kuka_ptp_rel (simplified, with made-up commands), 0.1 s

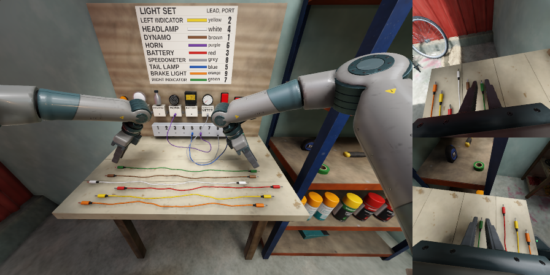R joints 118 17 -122 97 -76 99 -19, 595 -208 56, -3 -57 -82, -100 5 0, 22. L joints 118 38 -122 100 -92 101 -38, 621 384 63, 2 57 -82, 100 -4 0, 22. Torso joints 519. Base. Camera 146 0 448, 86 -1 -51, -1 -100 0

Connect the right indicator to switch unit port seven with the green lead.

; hold
